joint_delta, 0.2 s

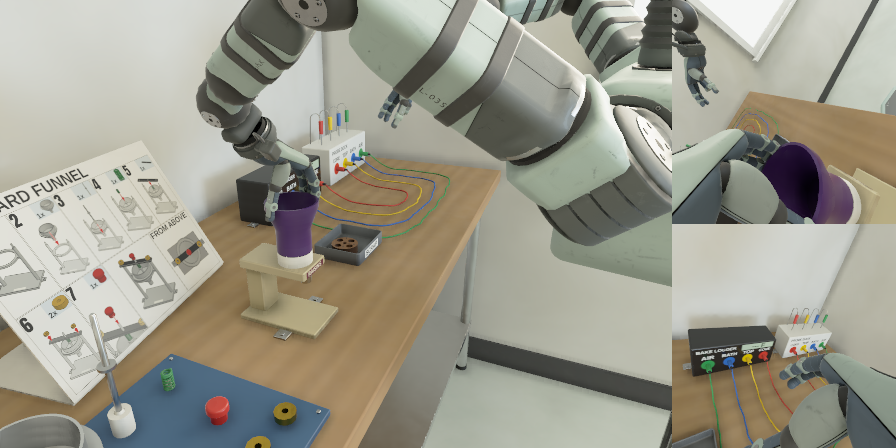R joints 140 42 57 119 69 14 36, 538 -207 1078, 35 37 -86, 72 -70 -1, 73, tips 13 -3 104, 20 82 105, 5 82 105, -8 34 55. L joints 138 30 23 93 1 -55 -97, 494 164 1013, 1 -1 -100, 11 99 -1, 78, tips 11 8 104, 17 -83 105, 3 -83 106, -11 -80 103. Torso joints 715. Base. Camera 22 684 1289, 55 -73 -40, -81 -59 -3

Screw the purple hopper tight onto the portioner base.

R501500501502501499501499t500500500i500499500m500500500r500500500 L439411472373415293333485t504462501i500527501m501512500r501507500 B500500500
